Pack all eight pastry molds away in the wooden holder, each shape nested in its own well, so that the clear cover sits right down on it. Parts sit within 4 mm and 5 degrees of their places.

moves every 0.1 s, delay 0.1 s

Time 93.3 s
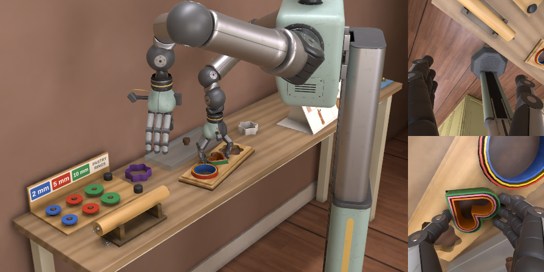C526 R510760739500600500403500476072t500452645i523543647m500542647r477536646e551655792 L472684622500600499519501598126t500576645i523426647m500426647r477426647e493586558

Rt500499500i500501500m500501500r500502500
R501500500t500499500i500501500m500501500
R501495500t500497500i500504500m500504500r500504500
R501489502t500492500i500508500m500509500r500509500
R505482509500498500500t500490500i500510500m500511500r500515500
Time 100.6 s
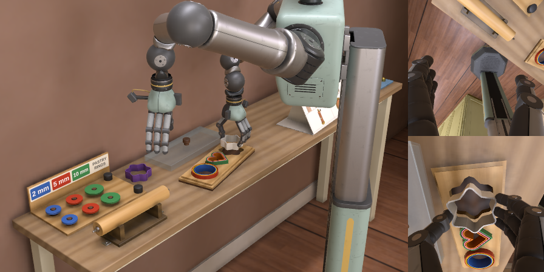C526 R528751760500600500586500449063t500454645i523538646m500535646r477538647e573639803 L472684623500600499519501598126t500576645i523426647m500426647r477426647e493586558

hold
R500501500
R499505501
R499510501
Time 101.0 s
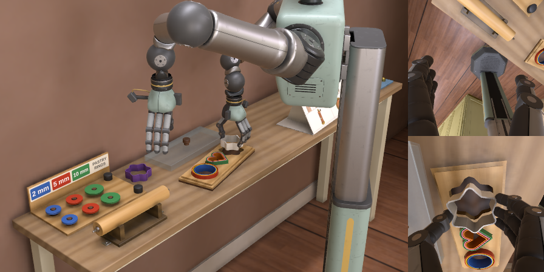C526 R528752760500600500586500449063t500454645i523538646m500535646r477538647e573639803 L472684623500600499519501598126t500576645i523426647m500426647r477426647e493586558

R500513500
R501513499
R501511499
R501508499
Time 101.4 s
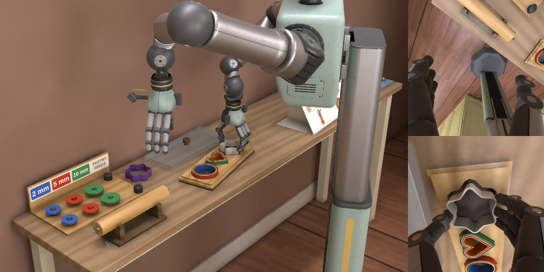C526 R528757760500600500586500449063t500454645i523538646m500535646r477538647e572642803 L471684623500600499519501598126t500576645i523426647m500426647r477426647e493586558

R501504499
hold
R501500500
hold
hold
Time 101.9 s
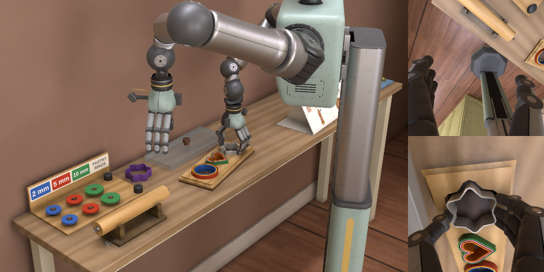C526 R528760760500600500586500449063t500454645i523538646m500535646r477538647e571643802 L472684623500600499519501598126t500576645i523426647m500426647r477426647e493586558

Rt500509500i500494500m500496500r500495500
R501500500t500503500i500498500m500499500r500498500
Rt500499500i500501500m500501500r500501500
hold
Rt500499500i500501500m500501500r500501500
Ri500501500m500501500r500501500
R501494499t500497500i500504500m500503500r500504500
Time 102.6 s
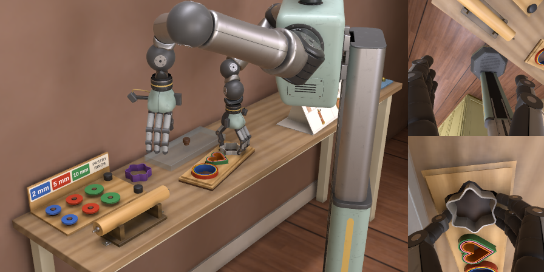C526 R528760760500600500586500449066t500452645i523539646m500536646r477540647e571643802 L472684622500600499519501598126t500576645i523426647m500426647r477426647e493586558

R499488499t500493500i500510500m500509500r500510500
R491482495t500490500i500512500m500515500r500512500
R481479490500499500500t500489500i500513500m500516500r500512500
R467485483500497500500t500489500i500512500m500515500r500512500
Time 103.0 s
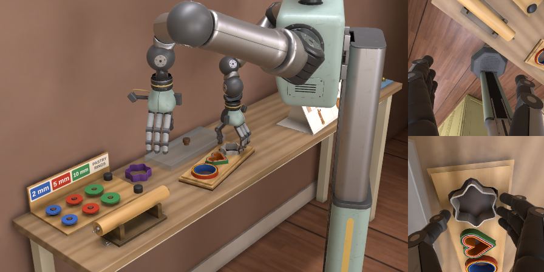C526 R526756760500600500586500449079t500447645i523547647m500544646r477548647e571642803 L472684623500600499519501598126t500576645i523426647m500426647r477426647e493586558

R455492478500497500500t500489500i500511500m500513500r500511500e456513486
R451497476501497500500i500508500m500509500r500508500e450513482
R450497476501496500500t500496500
R452498476500496500500t500500499
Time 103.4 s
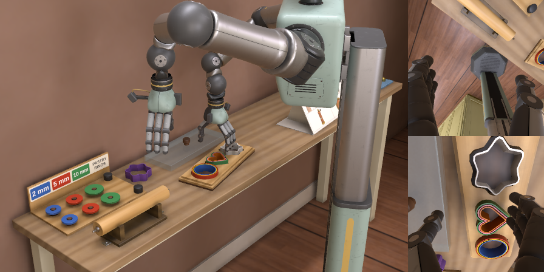C526 R508752751500600500588500452108t500435645i523561647m500561647r477561647e555646798 L471684623500600499519501598126t500576645i523426647m500426647r477426647e493586558

R452498476500496500500t500502500
R452498476500496500500t500501500
R450498475500496501500
R451498476501497501500
